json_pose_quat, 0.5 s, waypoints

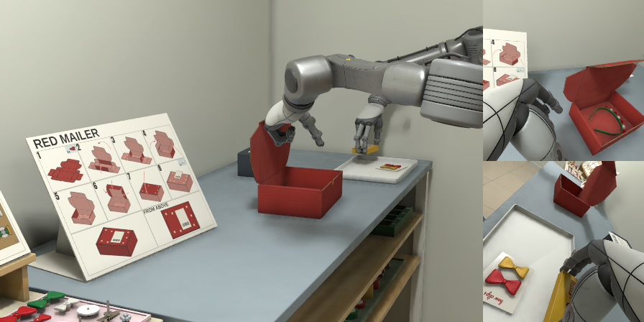R 520 -560 823, 0 0 -100, 41 91 0, 80, tips 10 1 134, 25 96 135, 7 97 135, -11 44 65. L 575 232 982, -25 -62 -75, -97 23 13, 58, tips 10 0 134, 16 -102 135, 7 -47 80, -11 -43 71. Camera 222 1728 1259, 30 -93 -21, -95 -31 0
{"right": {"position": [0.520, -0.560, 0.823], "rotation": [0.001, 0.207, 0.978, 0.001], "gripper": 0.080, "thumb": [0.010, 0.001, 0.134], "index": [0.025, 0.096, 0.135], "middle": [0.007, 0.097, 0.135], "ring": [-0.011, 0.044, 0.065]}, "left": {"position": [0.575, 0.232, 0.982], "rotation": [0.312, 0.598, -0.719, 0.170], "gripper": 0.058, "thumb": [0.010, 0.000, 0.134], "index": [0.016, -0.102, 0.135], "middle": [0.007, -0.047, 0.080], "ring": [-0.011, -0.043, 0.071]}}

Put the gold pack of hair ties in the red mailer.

{"right": {"position": [0.519, -0.560, 0.846], "rotation": [-0.001, 0.207, 0.978, 0.001], "gripper": 0.065, "thumb": [0.011, 0.016, 0.135], "index": [0.025, 0.089, 0.135], "middle": [0.006, 0.090, 0.135], "ring": [-0.011, 0.046, 0.061]}, "left": {"position": [0.575, 0.233, 0.982], "rotation": [0.312, 0.597, -0.719, 0.171], "index": [0.017, -0.101, 0.135]}}
